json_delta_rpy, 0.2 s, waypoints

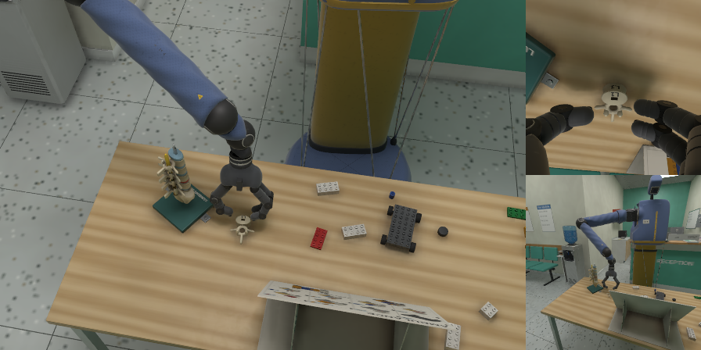R 593 -373 57, 33 0 -94, 1 100 1, 49, tips 0 -36 159, 15 35 161, -15 35 161. Base. Camera 1376 -249 1415, -56 -5 -83, -6 100 -1

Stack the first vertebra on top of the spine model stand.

{"arm": {"position": {"x": 2.0, "y": -1.7, "z": -10.5}, "rotation": {"roll": 0.1, "pitch": 0.0, "yaw": -0.4}, "thumb": {"thumb_x": 0.0, "thumb_y": -0.4, "thumb_z": 0.3}, "index": {"index_x": 0.0, "index_y": -0.2, "index_z": 0.2}, "middle": {"middle_x": 0.0, "middle_y": 0.1, "middle_z": 0.2}}}
